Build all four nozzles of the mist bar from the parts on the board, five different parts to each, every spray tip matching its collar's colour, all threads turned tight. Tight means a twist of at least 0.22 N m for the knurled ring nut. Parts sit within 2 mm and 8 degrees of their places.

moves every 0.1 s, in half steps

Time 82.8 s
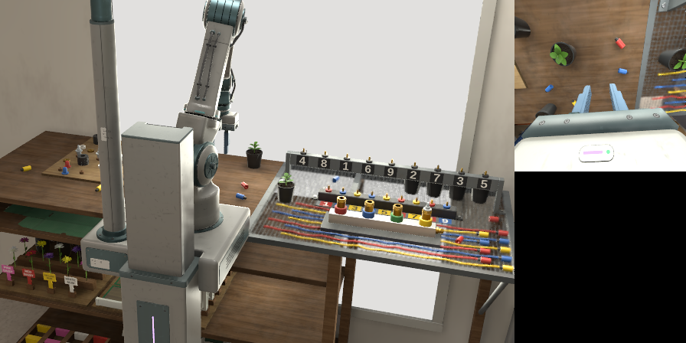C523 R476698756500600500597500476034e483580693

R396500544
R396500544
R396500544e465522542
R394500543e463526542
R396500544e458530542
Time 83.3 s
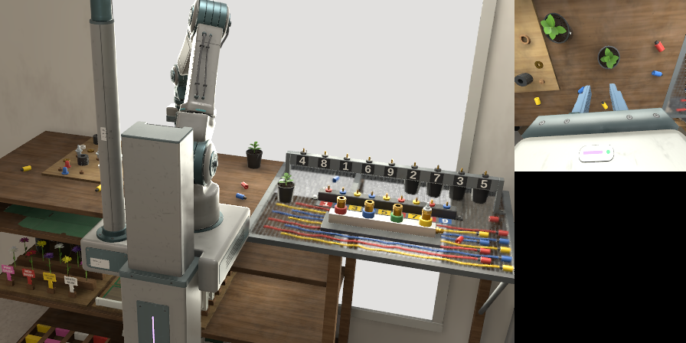C523 R448698767500600499597500476034e473585704

R396502544e452532542
R396500544e450534541
R396500544e448538540
R396500544e445542539
R396502544503500499500e443544538
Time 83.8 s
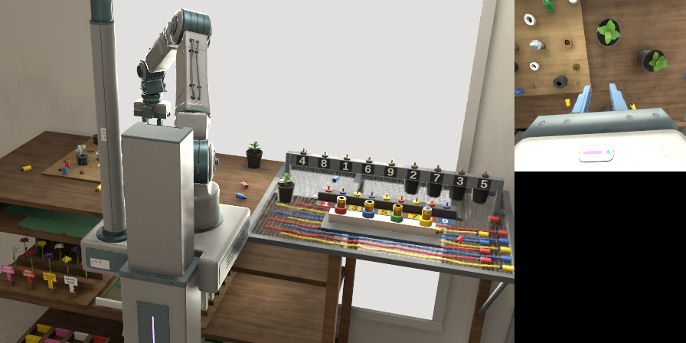C523 R420698778500600499597500476034e460595715

R396502544
R396502544
R396506542
R396514542
R401528542
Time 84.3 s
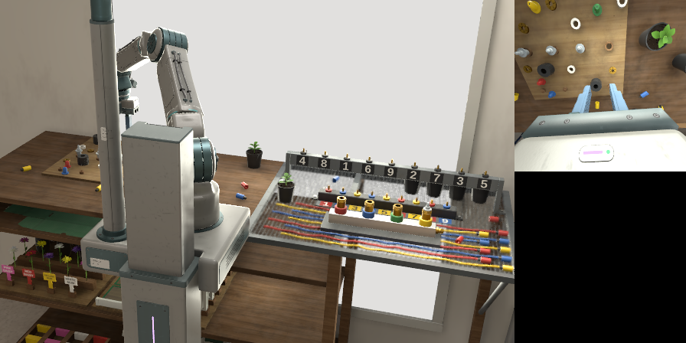C523 R393700789500600500597500477034e442611724

R408544540
R423566533
R442580523
R467574513
R486554508
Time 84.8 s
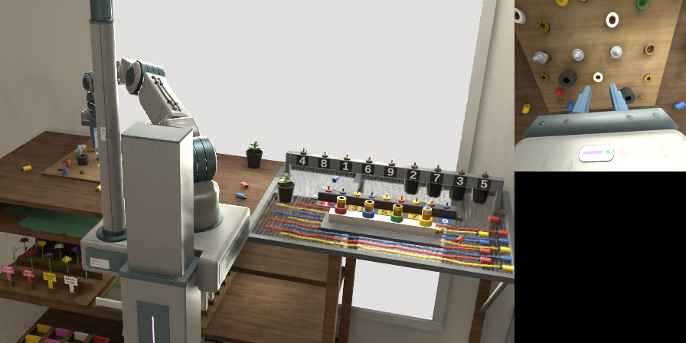C523 R375716797501600500597499477034e426636729

R499528504
hold
hold
hold
hold
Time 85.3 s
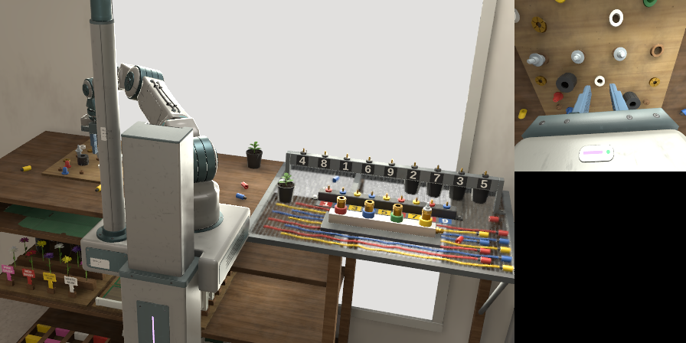C523 R374720797500600500597500477034e426638730

R500514500
R499530497
R499546497
R499552497
R500542500
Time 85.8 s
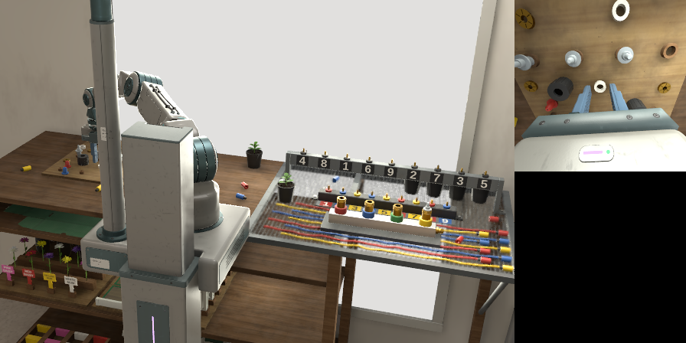C523 R374729797500600500597500477034e425643731

R500528500
R500512500
hold
hold
hold
R500500500500500500484
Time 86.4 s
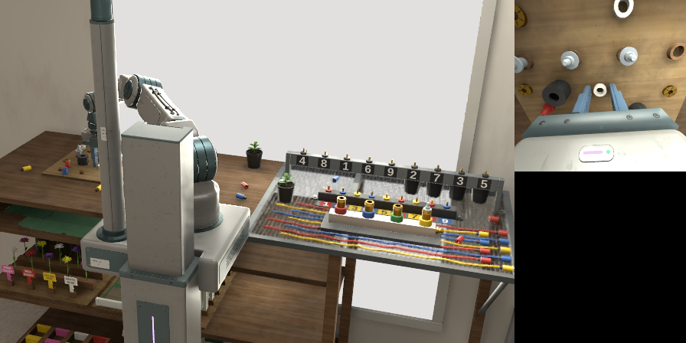C523 R374732797500600500597500477034e425645731

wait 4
R500500500500500500494
hold
hold
R500486500
R502468501
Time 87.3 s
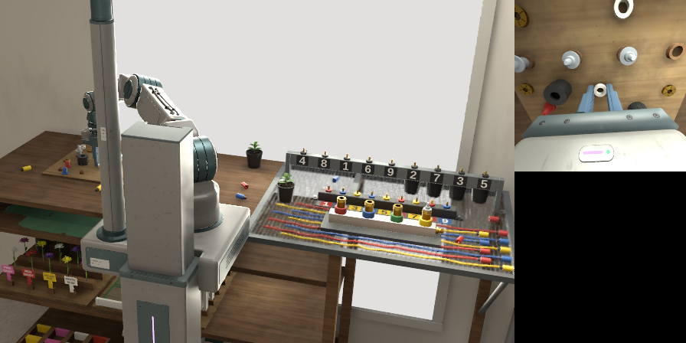C523 R374730797500600500597500477022e424645731

R502440501
R503418499
R513400494
R528396487e538418489
R553406479e555404485
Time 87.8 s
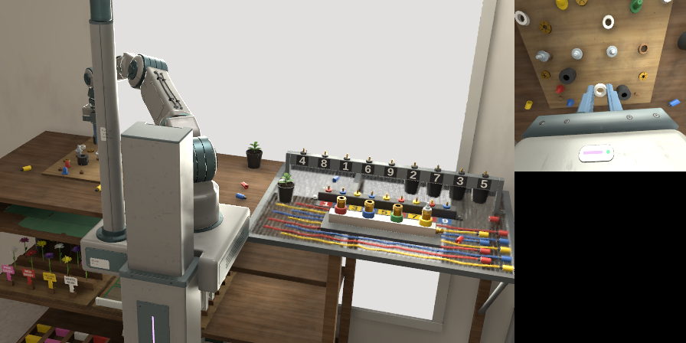C523 R378708795500600501597500477022e429629728

R573422472
R589446463
R599468458
R604486458
R606494457
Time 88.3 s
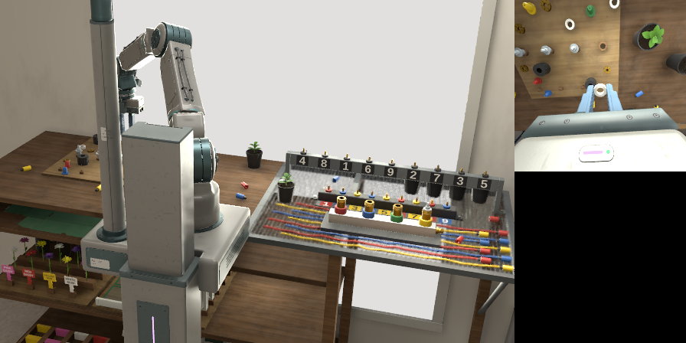C523 R403698785500600501597500477022e447605721

R605498454
R604498456
R604498456e565456465
R606498457e563460464
R606498457497500501500
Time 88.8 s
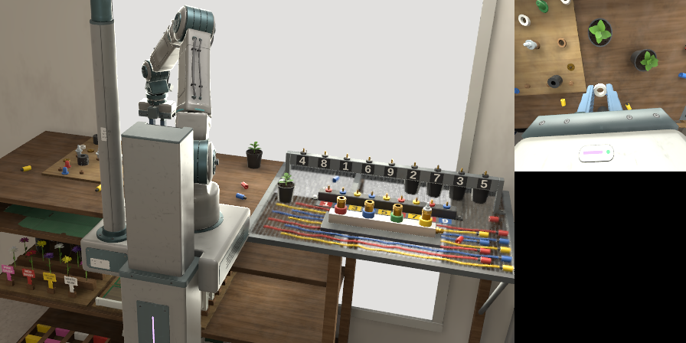C523 R430697774500600501597500476022e464591711

R604500456
R604500456
R604498456
R604498456
R606500457
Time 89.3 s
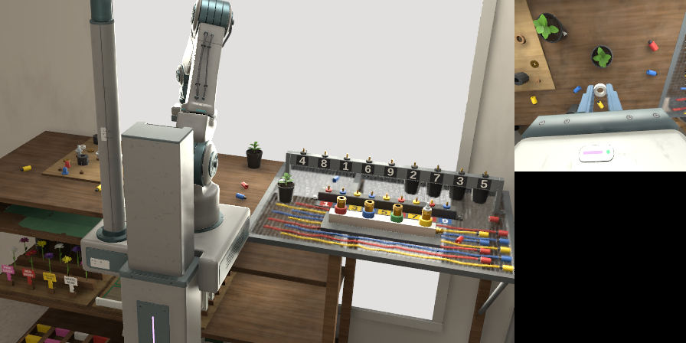C523 R458697763500600500597500476022e476583700

R606500457
R606500457
R604500456
R604500456
R604498456
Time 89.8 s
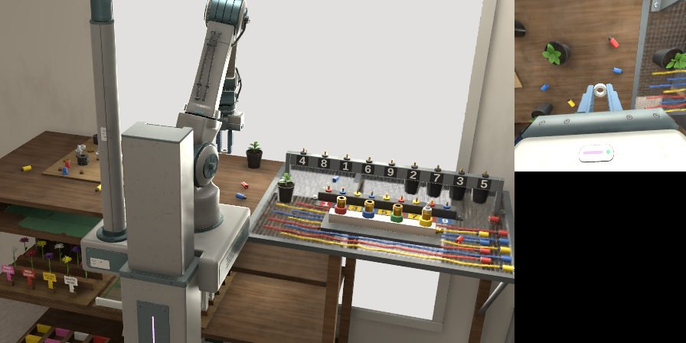C523 R486697752500600500597500476022e486578689

R604498456
R604500456
R606500457
R607500455e541500471
R604500456
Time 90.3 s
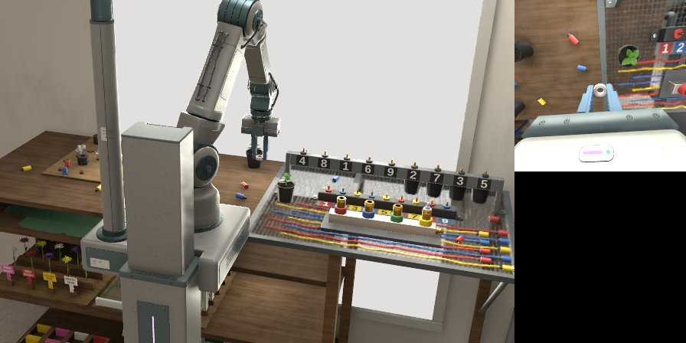C523 R513697740500600500597500476022e495577681

R604500456
R604500456
R604500456
R606500457500500500500
R606500457
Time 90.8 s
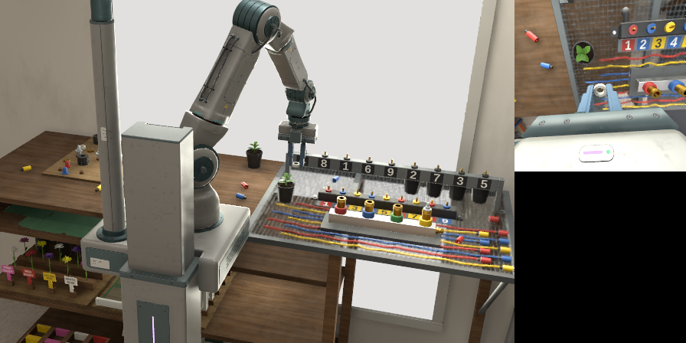C523 R538697730500600500597500476022e506579675

R604502456
R604500456
R604500456
R604500456e552526477
R604502456
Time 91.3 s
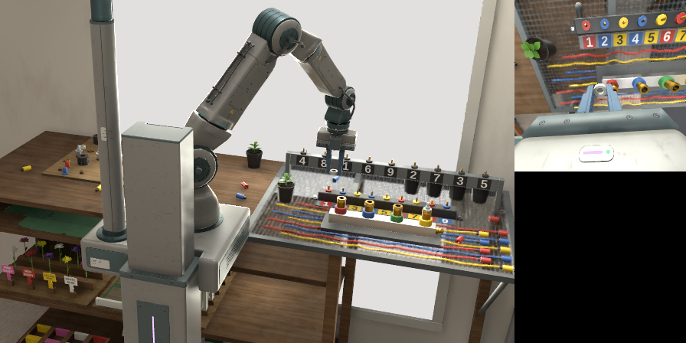C523 R568697718500600500597500476022e518584670

R606500457
R604500456
R604500456
R604502456
R606502457
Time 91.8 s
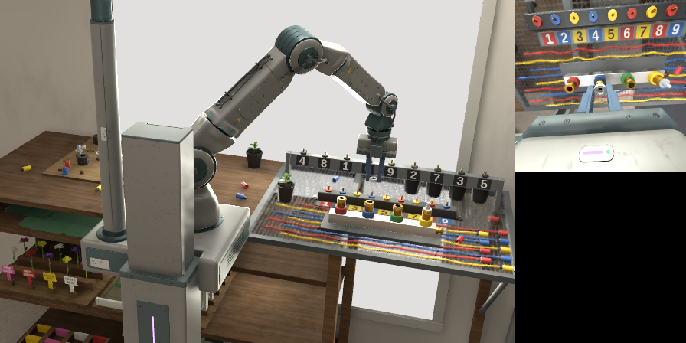C523 R596697706500600500597500477022e532594665

R604502456
R604500456
R604500456
R604506458
R597512460
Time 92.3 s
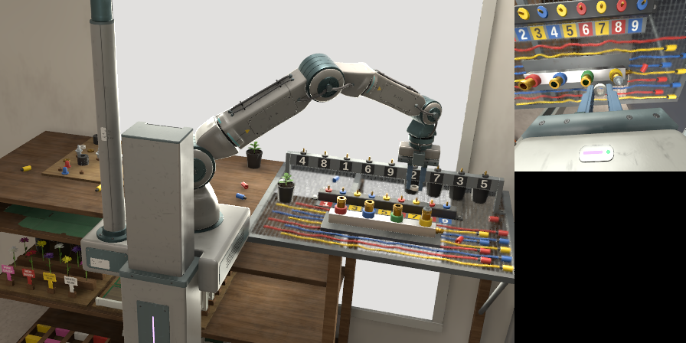C523 R624698695500600501597501477022e546610662

R571522471
R541528483
R515520493
hold
hold
